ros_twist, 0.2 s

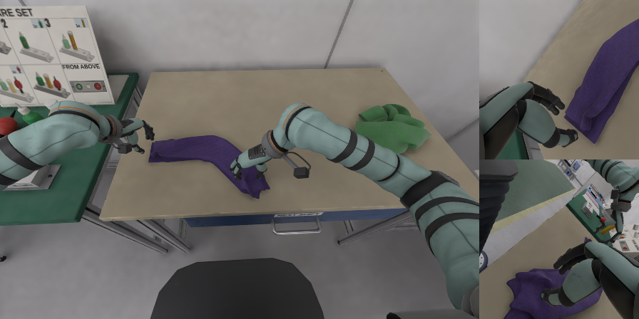R 383 -43 182, -1 0 -100, 5 100 0, 36, tips 13 15 104, 18 64 106, 3 64 105. L 502 251 187, 2 -3 -100, -96 28 -2, 37, tips 13 -15 104, 18 -64 105, 3 -64 105. Base. Head -3 49. Camera 138 -3 630, 55 -3 -83, -5 -100 1

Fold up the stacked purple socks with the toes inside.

right_twist: {linear: {x: 0.013, y: -0.012, z: 0.003}, angular: {x: -0.01, y: -0.03, z: -0.62}}
right_gripper: {position: 0.036}
right_thumb: {thumb_x: 0.000, thumb_y: 0.000, thumb_z: 0.000}
right_index: {index_x: 0.000, index_y: 0.000, index_z: 0.000}
right_middle: {middle_x: 0.000, middle_y: 0.000, middle_z: 0.000}
left_twist: {linear: {x: 0.007, y: 0.032, z: 0.019}, angular: {x: -0.02, y: -0.08, z: -0.69}}
left_gripper: {position: 0.036}
left_thumb: {thumb_x: 0.000, thumb_y: 0.000, thumb_z: 0.000}
left_index: {index_x: 0.000, index_y: 0.000, index_z: 0.000}
left_middle: {middle_x: 0.000, middle_y: 0.000, middle_z: 0.000}
cmd_vel: {linear: {x: 0.000, y: 0.000}, angular: {z: 0.00}}
head: {pan: 0.00, tilt: 0.00}
